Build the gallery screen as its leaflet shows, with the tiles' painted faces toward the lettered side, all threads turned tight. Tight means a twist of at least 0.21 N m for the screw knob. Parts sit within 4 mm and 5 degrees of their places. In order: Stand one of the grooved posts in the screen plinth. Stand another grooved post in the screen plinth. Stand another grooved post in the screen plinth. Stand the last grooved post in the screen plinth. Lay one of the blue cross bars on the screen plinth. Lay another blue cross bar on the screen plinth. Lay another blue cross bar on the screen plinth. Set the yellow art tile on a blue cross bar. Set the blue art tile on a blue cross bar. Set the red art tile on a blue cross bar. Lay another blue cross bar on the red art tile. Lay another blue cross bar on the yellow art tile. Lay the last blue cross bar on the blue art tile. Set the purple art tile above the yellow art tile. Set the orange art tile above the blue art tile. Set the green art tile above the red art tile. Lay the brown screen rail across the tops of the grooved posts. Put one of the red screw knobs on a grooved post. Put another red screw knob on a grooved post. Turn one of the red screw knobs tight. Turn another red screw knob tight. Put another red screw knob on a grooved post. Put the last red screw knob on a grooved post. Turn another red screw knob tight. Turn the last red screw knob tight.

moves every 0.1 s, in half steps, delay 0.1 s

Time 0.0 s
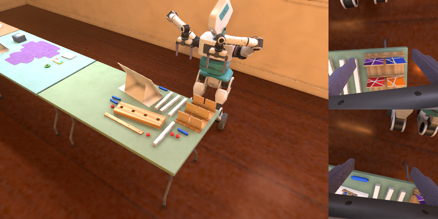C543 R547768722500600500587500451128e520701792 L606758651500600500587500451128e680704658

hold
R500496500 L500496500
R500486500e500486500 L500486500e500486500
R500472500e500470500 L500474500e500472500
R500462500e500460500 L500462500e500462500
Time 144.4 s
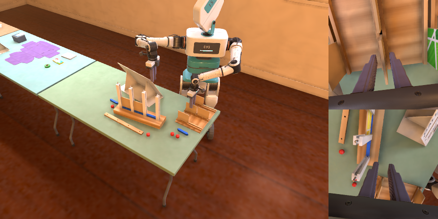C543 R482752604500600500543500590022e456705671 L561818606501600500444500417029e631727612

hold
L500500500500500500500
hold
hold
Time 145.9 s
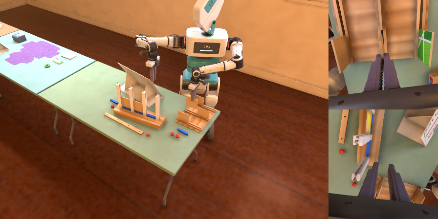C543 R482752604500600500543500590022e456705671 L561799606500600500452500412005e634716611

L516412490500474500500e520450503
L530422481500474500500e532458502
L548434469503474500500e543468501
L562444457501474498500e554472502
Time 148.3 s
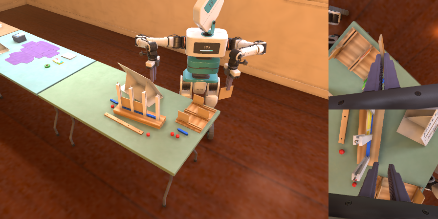C543 R482752604500600500543500590022e455705672 L613747570500600500533500406005e669692618

L499498502 B486500471
R496498505 L496496502 B479501456
L496496502498500499500 B474502444
B470502436
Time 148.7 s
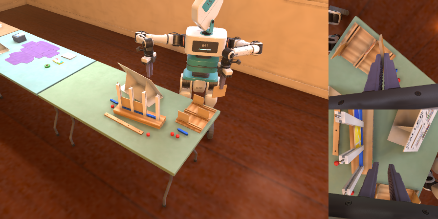C543 R473752623500600500552500585022e454705688 L599747575500600500523500403005e662692617

R501500503 L499500502 B468502432
L499500502 B468502430
B470502433
B473501440
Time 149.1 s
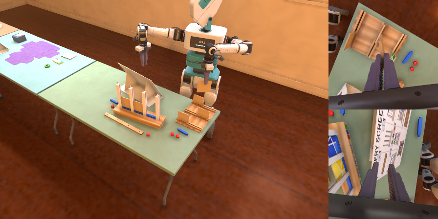C543 R461752663500600500569500572022e456706730 L574747590500600500502500400005e645692617

B477501450
B482501462
R501500496 L502500499 B489501476
L503500497 B498500489
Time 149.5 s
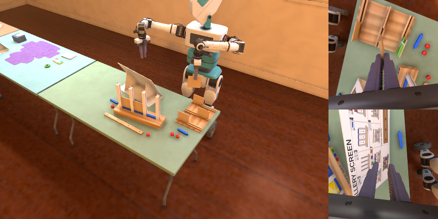C543 R458752691500600499579500562022e463706761 L559747602500600499488499401005e632692620

R499500494 L503502495 B509500488
B523499474
R496502499 L496502499 B536498457
L492502501 B546498444
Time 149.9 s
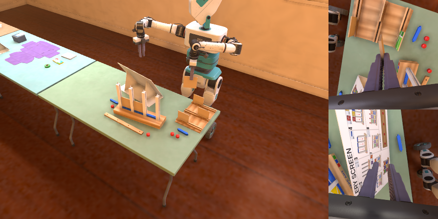C543 R452751694500600500582500557022e463705765 L549747599499600500482499402005e625692615

R496504501 B551497438
B551497438
B545498444
B536498454
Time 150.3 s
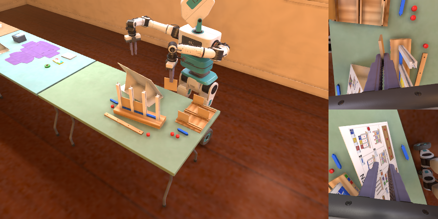C543 R434752704500600500591500541022e458706772 L511747593500600500464500407005e590692595

B523499470
R504498500 B509500488
L506498499
hold
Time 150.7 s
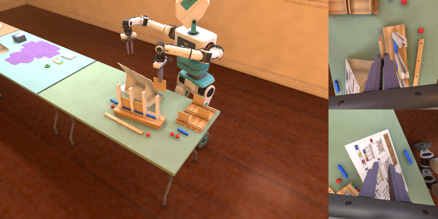C543 R428752709500600500594500534022e457706776 L497747593500600500457500410005e570692587

hold
R496502498
hold
hold
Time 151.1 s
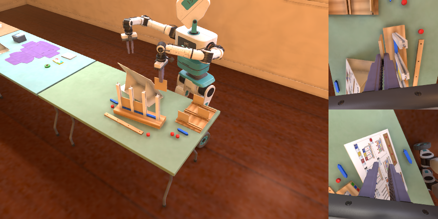C543 R428752709500600500594500534022e457706775 L497747593500600500457500410005e571692587

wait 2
E502500
E517500
E544500
E578500
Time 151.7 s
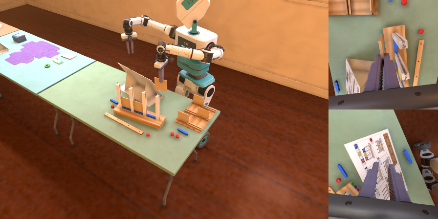C543 R428752709500600500594500534022e457706775 L497747593500600500457500410005e571692587

E608500
E627500
E632500
E623500
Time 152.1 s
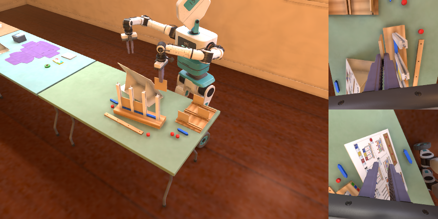C543 R428752709500600500594500534022e457706775 L497747593500600500457500410005e571692587

E599500
E565500
hold
hold
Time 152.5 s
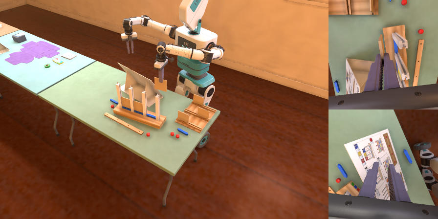C543 R428752709500600500594500534022e457706775 L497747593500600500457500410005e571692587

hold
hold
hold
hold
L492496497
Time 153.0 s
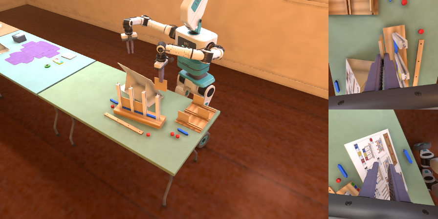C543 R428752709500600500594500534022e457706775 L497747593500600500457500410005e571692587

L481490491
L463480480
L447472472
L440476471
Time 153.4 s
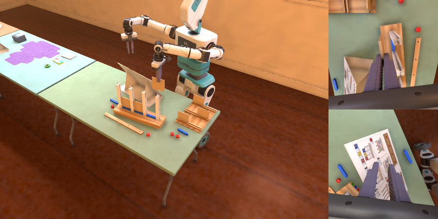C543 R428752709500600500594500534022e457706775 L491744589500600500457500410005e566692590

L440486471
L454504477
L471522483
L485528489
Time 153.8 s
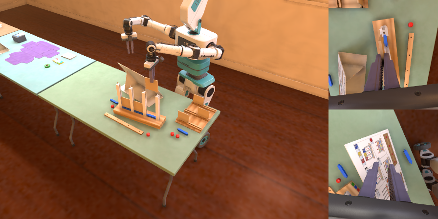C543 R428752709500600500594500534022e457705775 L480743584500600500457500410005e551693602

L494524497
L500516500
L500506500
hold
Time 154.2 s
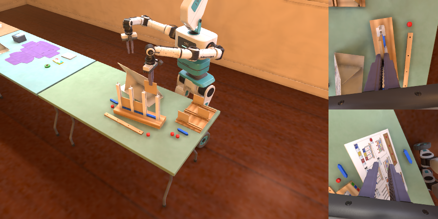C543 R428752709500600500594500534022e457706775 L479747583500600500457500410005e550696602

hold
L499506501
L497516500501500499500
L497530500
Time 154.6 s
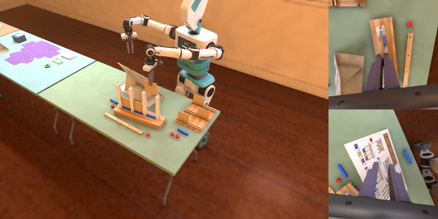C543 R428752709500600500594500534022e457706775 L479748584500600500457500410005e550697602

L499546501e511516485
L500566500e516524477
L501582499e511532476
L500590500
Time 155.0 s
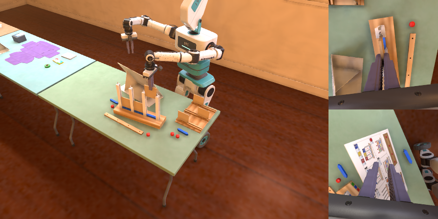C543 R428752709500600500594500534022e457706775 L479763583501600500457500410005e552703598

L500590500
L500592500
L499592499
L499590499
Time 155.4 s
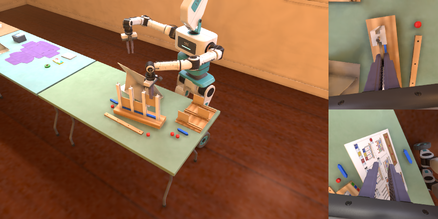C543 R428752709500600500594500534022e457706775 L479781583501600500457501410005e552710595

L500588500e497540500
L499582501e498534504
L499570501
L500548500
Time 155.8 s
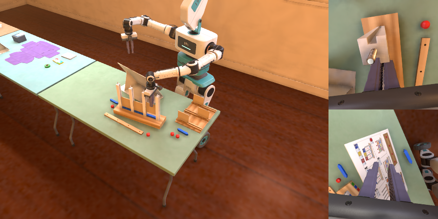C543 R428752709500600500594500534022e457705775 L478800583501600501457501410005e551720595

L501524499
L500508500
hold
hold
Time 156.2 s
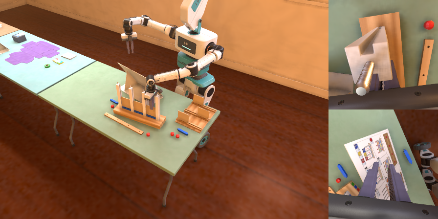C543 R428752709500600500594500534022e457705775 L478805583500600500457500410005e551724596

hold
L500500500500500500537
hold
hold
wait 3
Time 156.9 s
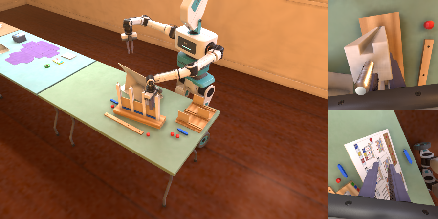C543 R428752709500600500594500534022e457705775 L478805583500600500457500410028e551724596

hold
hold
L500494500
L500482500
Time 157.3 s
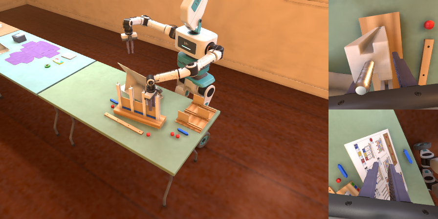C543 R428752709500600500594500534022e457705775 L478805583500600500457500410042e551724596

L500462500
L501438499
L501418499
L500402500e503448500
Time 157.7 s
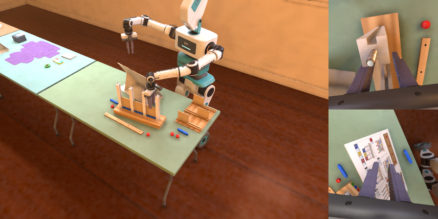C543 R428752709500600500594500534022e457705775 L478797583500600500457500410042e552720595

L501394501e501442504
L501392501e502446509
L500394500e498450515
L500396500500502500500e494452520
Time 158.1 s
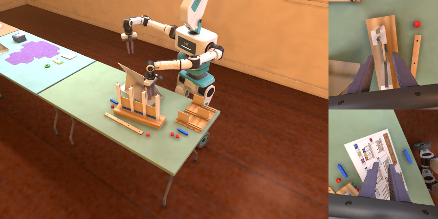C543 R428752709500600500594500534022e457706775 L479771583500600500457500410042e552705596

L506412497
L519438491500504500500
L535476482
L552516471501504499500
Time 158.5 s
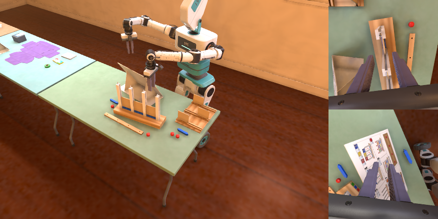C543 R428752709500600500594500534022e457706775 L480755583500600500456500410042e553699597

L565544464501506499500
L571560462500506500500e579518444
L574566462500506500500
L575566463500506500500
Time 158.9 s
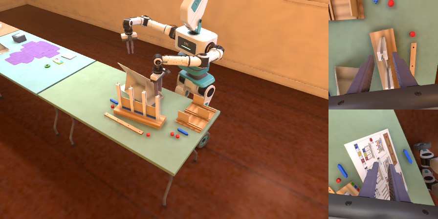C543 R428752709500600500594500534022e457706775 L494762575500600500452500412042e568701586

L574566462501506499500
L575566461501506499500
L574568462500506500500e569524477
L574568462500506500500
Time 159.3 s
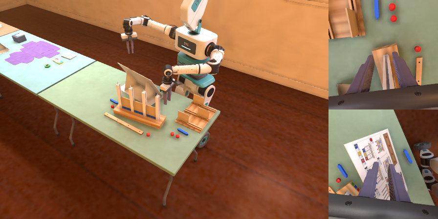C543 R428752709500600500594500534022e457706775 L510777567500600500448500415042e585708577

L572564460500506500500
L574566459
L571568462500504500500
L568570464500506500500
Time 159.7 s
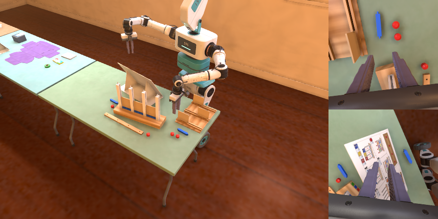C543 R428752709500600500594500534022e457706775 L529794557500600500445500417042e603716574

L558574471499506499500
L543582479499506499500e523524501
L527586486500506500500e503528500
L512582492500504500500e490530501
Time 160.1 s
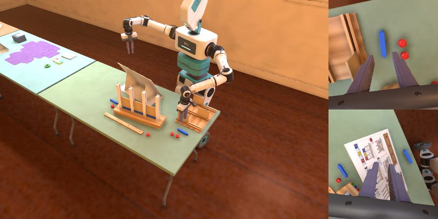C543 R428752709500600500594500534022e457706775 L539809552500600500441500419042e608721574

L501568499500504500500e482526501
L499544501
L500524500
hold
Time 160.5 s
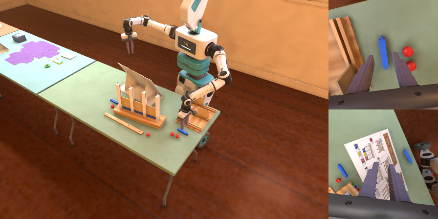C543 R428752709500600500594500534022e457706775 L541824551500600501439501421042e605727574

hold
hold
L500514500
L499532501
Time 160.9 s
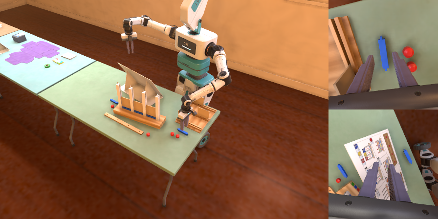C543 R428752709500600500594500534022e457706775 L541825551500600500439500421042e605727574

L499548501
L497552500
L500544500
L500530500
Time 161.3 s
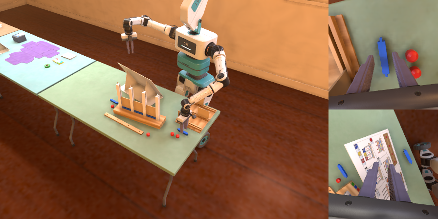C543 R428752709500600500594500534022e457706775 L540834551500600500439500421042e602731575

L500516500499502501500
hold
hold
L500500500
